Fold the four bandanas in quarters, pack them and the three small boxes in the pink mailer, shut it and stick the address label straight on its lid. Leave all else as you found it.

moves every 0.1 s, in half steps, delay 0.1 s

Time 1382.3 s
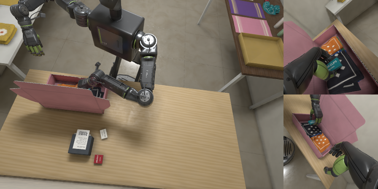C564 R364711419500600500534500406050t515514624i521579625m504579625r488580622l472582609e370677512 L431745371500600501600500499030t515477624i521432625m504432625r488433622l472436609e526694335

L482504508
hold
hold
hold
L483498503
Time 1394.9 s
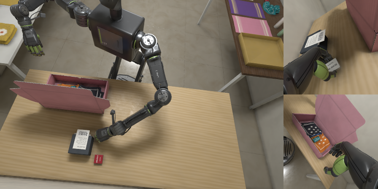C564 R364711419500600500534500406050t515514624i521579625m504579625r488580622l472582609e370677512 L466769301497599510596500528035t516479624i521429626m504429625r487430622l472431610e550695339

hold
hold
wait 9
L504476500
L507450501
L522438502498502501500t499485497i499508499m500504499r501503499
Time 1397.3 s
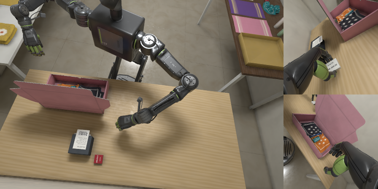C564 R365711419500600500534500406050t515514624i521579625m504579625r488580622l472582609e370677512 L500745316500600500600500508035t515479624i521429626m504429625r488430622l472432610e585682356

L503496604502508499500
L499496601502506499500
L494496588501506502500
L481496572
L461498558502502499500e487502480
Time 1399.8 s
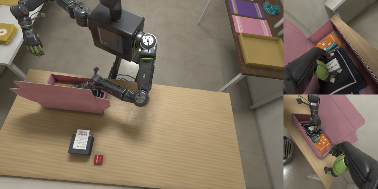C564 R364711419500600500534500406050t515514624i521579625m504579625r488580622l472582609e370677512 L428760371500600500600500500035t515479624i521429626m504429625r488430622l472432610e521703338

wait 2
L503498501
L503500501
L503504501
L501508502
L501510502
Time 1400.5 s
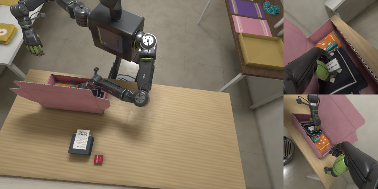C564 R364711419500600500534500406050t515514624i521579625m504579625r488580622l472582609e370677512 L428761371500600500600500500035t515479624i521429626m504429625r488430622l472432610e521704339

L502510499
L502508499
L503508501
L503510501
L503508501
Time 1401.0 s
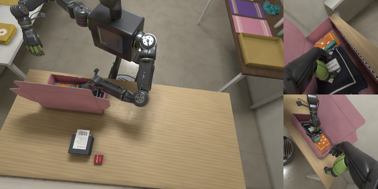C564 R364711419500600500534500406050t515514624i521579625m504579625r488580622l472582609e370677512 L428764371500600500600500500035t515479624i521429626m504429625r488430622l472432610e521706339

hold
Lt501486497r500503499
hold
Lt501484497i500509498m501505499l500501500
Lt501486498i500507499m500504499r500501499l500500499
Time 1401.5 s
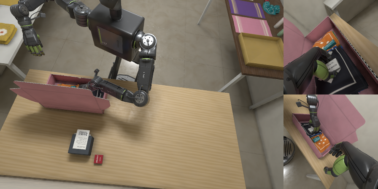C564 R364711419500600500534500406050t515514624i521579625m504579625r488580622l472582609e370677512 L428765371500600500600500500035t515479624i521429625m504429625r487430622l472432610e521706339

Lt500494499i500501499m500499499r500497500l500494500
Lt500503500i500494500m500493500r500494500l500488500
Lt499506500i500492500m500492500r500494500l500488500
Lt499507500i500492500m500492500r500493500l500491500
Li500496500m500496500
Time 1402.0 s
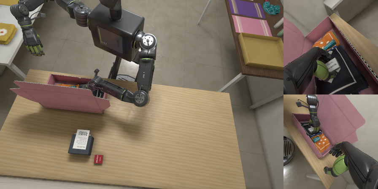C564 R364711419500600500534500406050t515514624i521579625m504579625r488580622l472582609e370677512 L428765371500600500600500500045t515483624i521423626m504423625r487424622l472421609e522706340

Lt500502500m500499500
hold
hold
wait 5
L503486501
L503472501
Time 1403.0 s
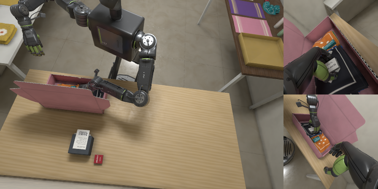C564 R364711419500600500534500406050t515514624i521579625m504579625r488580622l472582609e370677512 L428765371500600500600500500051t515486624i521420625m504420625r487421622l472418610e522705339

L504460500
L504454500
L504458500
L503470498e496478493
L503484501e495486496
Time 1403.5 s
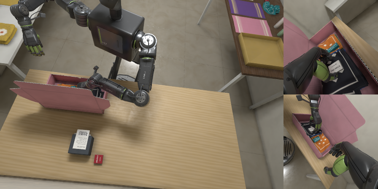C564 R364711419500600500534500406050t515514624i521579625m504579625r488580622l472582609e370677512 L429754371500600500600500500051t515486624i521420625m504420625r487420622l472418610e522700337

Le496492497
L503498501
hold
hold
hold
L519484497t500511500i500489500m500488500r500488500l500490499
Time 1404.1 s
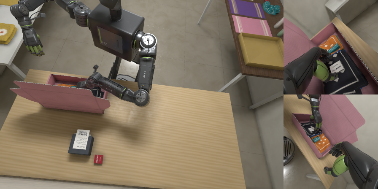C564 R364711419500600500534500406050t515514624i521579625m504579625r488580622l472582609e370677512 L429753371500600500600500500051t515486624i521420625m504420625r487420622l472418610e521699337

L537468493t500512500i500488500m500487500r500487500l500489498
L557456487i500490500
L571452483l500497499
L577464482t500502500
L579480481
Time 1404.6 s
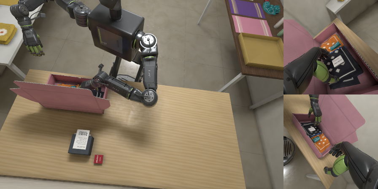C564 R364711419500600500534500406050t515514624i521579625m504579625r488580622l472582609e370677512 L442744367499600500600501500075t515498624i521408626m504408625r487408622l473408608e538692335

L583492481
L587498479
L589500478
L589500478
L587500475
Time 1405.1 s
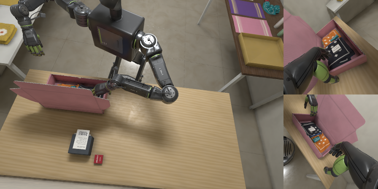C564 R364711419500600500534500406050t515514624i521579625m504579625r488580622l472582609e370677512 L463742362499600499600501500076t515499624i521408626m504408625r487408622l472406607e560688341

L589502471502500499500
L593502469
L597500464
L593500457
L582502454
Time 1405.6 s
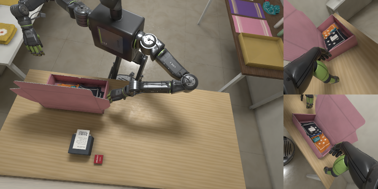C564 R365711419500600500534500406050t515514624i521579625m504579625r488580622l472582609e370677512 L490743352500600500600500500076t515499624i521408626m504408625r487408622l472406607e589681362

L555502451500496500500
L531500444500492500500
L513500429499486498500
L504502416499478498500
L498502405500476500500e478498469
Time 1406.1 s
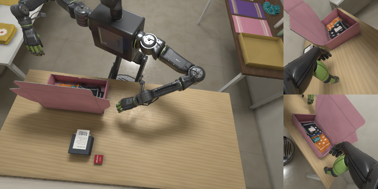C564 R365710419500600500534500406050t515514624i521579625m504579625r488580622l472582609e370677512 L501743336500600500600500508076t515499624i521408626m504408625r487408622l472406607e592680364

L497502399500476500500
L497500399499474498500
L496502411499474498500
L494500423498474501500
L494500435498472501500
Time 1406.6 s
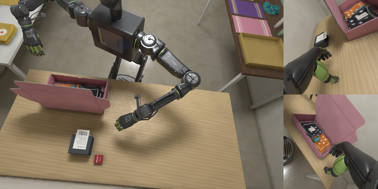C564 R365711419500600500534500406050t515514624i521579625m504579625r488580622l472582609e370677512 L500744312500600501596500529076t515499624i521408626m504408625r487408622l472406607e585680357

L490500444497470502500
L482500451497470502500
L476502454498470501500
L473502456498470501500
L468502458496470500500
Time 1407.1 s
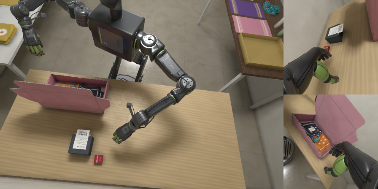C564 R365711419500600500534500406050t515514624i521579625m504579625r488580622l472582609e370677512 L495745295499600500582501557076t515499624i521408626m504408625r487408622l472406607e576682349

L465502462496470500500
L463502463497468502500e458504473
L463502466498468501500e456502474
L463502466498470501500e454504475
L461504467497470502500
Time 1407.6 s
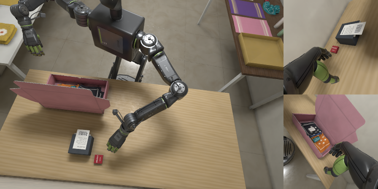C564 R365711418500600500534500406050t515514624i521579625m504579625r488580622l472582609e370677512 L485746284498600497562503578076t515499624i521408626m504408625r487408622l472406607e564683342

L461504467497470502500
L464506468498470501500
L465506467498470501500
L466508464497470502500
L466514464497470502500
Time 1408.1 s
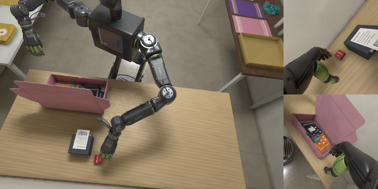C564 R364711418500600500534500406050t515514624i521579625m504579625r488580622l472582609e370677512 L474748275498600495537505593076t515499624i521408626m504408625r487408622l472406607e548687336

L465518467497470499500
L465522467497468499500
L466524468497470499500e423514497
L473520476497478499500e433508498
L482512485498484501500
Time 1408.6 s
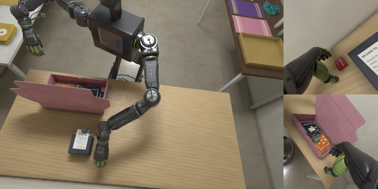C564 R364711418500600500534500406050t515514624i521579625m504579625r488580622l472582609e370677512 L465754265500600494510506599076t515499624i521408626m504408625r487408622l472406607e528691335

L493506492
L502500499498498501500
hold
L503498501
hold
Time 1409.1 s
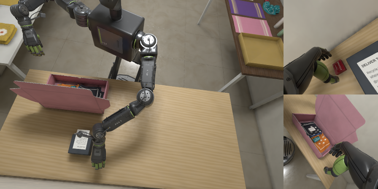C564 R365711419500600500534500406050t515514624i521579625m504579625r488580622l472582609e370677512 L463756264499600493504507600076t515499624i521408626m504408625r487408622l472406607e526692335

hold
L501506502
L500516500
L499526498
L497532499
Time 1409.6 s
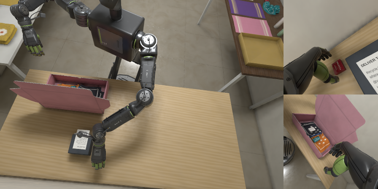C564 R364711419500600500534500406050t515514624i521579625m504579625r488580622l472582609e370677512 L463758263500600493504507600076t515499624i521408626m504408625r487408622l472406607e525693335

L496536500
L496534497
L497526499
L500516500
L500508500
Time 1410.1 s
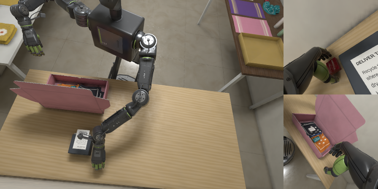C564 R364711419500600500534500406050t515514624i521579625m504579625r488580622l472582609e370677512 L461767263500600493504507600076t515499624i521408626m504408625r487408622l472406607e520698337

L503502501
hold
hold
Lt500495500i500504500m500505500r500505500l500505502
hold
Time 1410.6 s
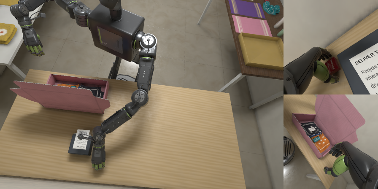C564 R364711419500600500534500406050t515514624i521579625m504579625r488580622l472582609e370677512 L461768263500600493504507600074t515498624i521409626m504408625r487408622l472407608e520699337

Li500504500m500505500r500505500
Lt500496500i500504500m500505500r500505500l501505500
Lt500496500i500504500m500505500r500505500
Lt500496500i500504500m500505500r500505500l500504500
Lt500496500i500504500m500505500r500505500l500504500
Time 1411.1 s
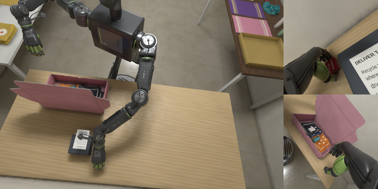C564 R364711419500600500534500406050t515514624i521579625m504579625r488580622l472582609e370677512 L461768263500600493504507600060t515491624i521416626m504417625r487417622l473415609e520699337

Lt500496500i500504500m500505500r500505500l500505500
Lt500496500i500505500m500505500r500505500l500504500
Lt500496500i500505500m500505500r500505500l500504500
Lt500496500i500505500m500505500r500505500l500505500
Lt500496500i500505500m500505500r500505500
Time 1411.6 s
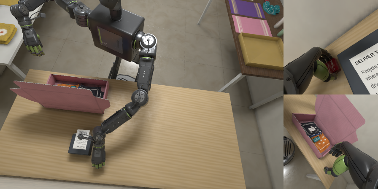C564 R364711419500600500534500406050t515514624i521579625m504579625r488580622l472582609e370677512 L461768263500600493504507600048t515487625i521423626m504424626r487424622l473422609e520699337

Lt500501500i500506500m500500499r500501500l500504500
Lt500499500i500501500m500501500l500504500
Lt500492499i500502499m500502499r500501500
Lt501485499i500504499m500504500
Lt501483498i500507499m500504499r500502499
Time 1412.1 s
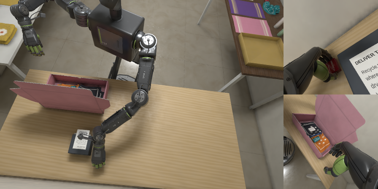C564 R364711419500600500534500406050t515514624i521579625m504579625r488580622l472582609e370677512 L461768263500600493504507600046t515486624i521425625m504425625r487426622l473428609e520699337

Lr500503499
Lt500485498i500509499m500506499l500502500
Lr500502500
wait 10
L504472503
L505446504
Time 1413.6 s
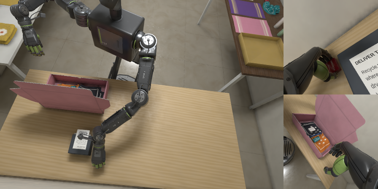C564 R364711418500600500534500406050t515514624i521579625m504579625r488580622l472582609e370677512 L461766263500600493504507600045t516485625i521425626m504426626r487426622l473430609e521698337

L511434508500506500500e534462488
L519436514500512500500t499484497r501503500
L531444524500522500500
L542456534502530499500
L550468541502534499500
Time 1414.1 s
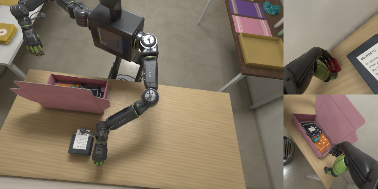C564 R364711419500600500534500406050t515514624i521579625m504579625r488580622l472582609e370677512 L467751268499600493520507598045t515485624i521425626m504426626r488426622l473430609e537689335

L550474545501534502500
L549480546501534502500
L547486543503534501500e573482521
L546490541503534501500e567480522
L546492541502534499500
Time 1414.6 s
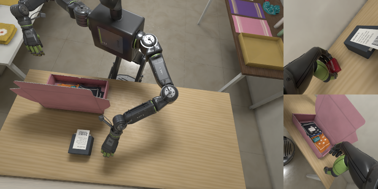C564 R364711419500600500534500406050t515514624i521579625m504579625r488580622l472582609e370677512 L480746280496600494550507586045t515485624i521425626m504426626r488426622l473430609e559684340

L548492542500534500500
L547490540501534502500
L547494540503534501500
L546494541502534499500
L541494546500534500500
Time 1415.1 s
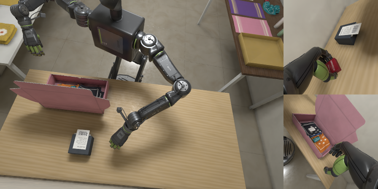C564 R365711419500600500534500406050t515514624i521579625m504579625r488580622l472582609e370677512 L491745290495600495573507568045t515485624i521425626m504426626r488426622l473430609e572682347

L536494549501534502500
L533494551501534502500
L527496553500534500500
L520496557502532499500
L514496563502532499500
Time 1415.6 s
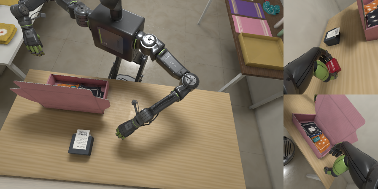C564 R365711419500600500534500406050t515514624i521579625m504579625r488580622l472582609e370677512 L500743303493600496590508542045t515485624i521425626m504426626r488426622l473430609e584681356

L509498578500530500500
L507498590500526500500
L505496600502526499500
L504496605502526499500
L502498602501526502500
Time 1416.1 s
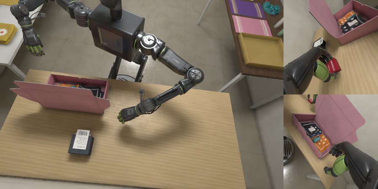C564 R365711419500600500534500406050t515514624i521579625m504579625r488580622l472582609e370677512 L502743330493600498599507514045t515485624i521425626m504426626r488426622l473430609e593679366

L499498592501524502500
L488498578502518499500
L475498562502512499500
L449498551e475504463
L421498546t500484498m501506498r500503499
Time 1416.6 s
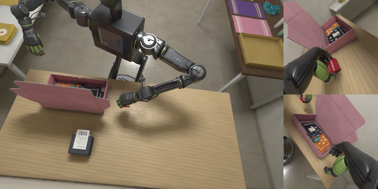C564 R365710419500600500534500406050t515514624i521579625m504579625r488580622l472582609e370677512 L495743351493600500600507500045t515485624i521425626m504426626r488426622l473430609e593679366

L403496540
L398498534
L400498526500500500500
L403498519
L406500516e399520442
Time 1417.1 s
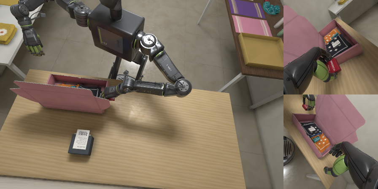C564 R364711419500600500534500406050t515514624i521579625m504579625r488580622l472582609e370677512 L468742359494600500600506499045t515486624i521426626m504426625r488426622l473430609e569686345

L408502515
L415506513
L425514510
L443544504
L462570501
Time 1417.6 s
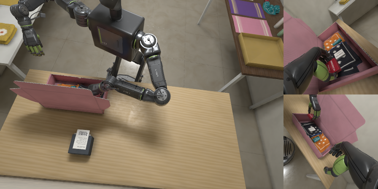C564 R364711419500600500534500406050t515514624i521579625m504579625r488580622l472582609e370677512 L445748362494600500600506500045t515486624i521426626m504426625r488426622l473430609e544694337

L482566501
L498546501
L504524500
hold
L503500501
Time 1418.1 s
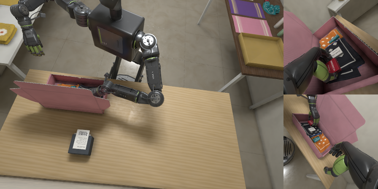C564 R364711419500600500534500406050t515514624i521579625m504579625r488580622l472582609e370677512 L443759362493600500600507500045t515486624i521426626m504426625r488426622l473430609e542701338

hold
hold
L502502499
L502506499
L503510501
L503510501
